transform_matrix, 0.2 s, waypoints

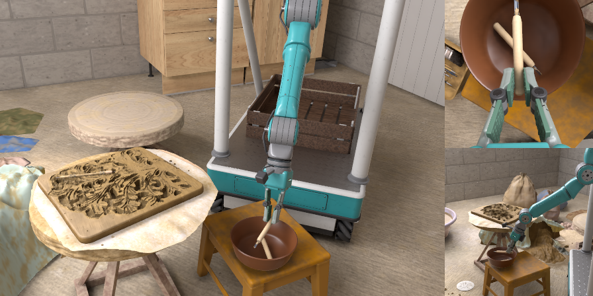R 769 41 344, 36 2 -93, -21 -97 -11, 12. Camera 1721 200 1059, -84 -27 -47, -32 95 3
matrix: 0.909 -0.214 0.357 0.769 -0.238 -0.971 0.022 0.041 0.342 -0.105 -0.934 0.344; gripper: 0.012

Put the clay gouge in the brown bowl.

matrix: 0.910 -0.214 0.356 0.770 -0.237 -0.971 0.022 0.041 0.341 -0.105 -0.934 0.312; gripper: 0.000
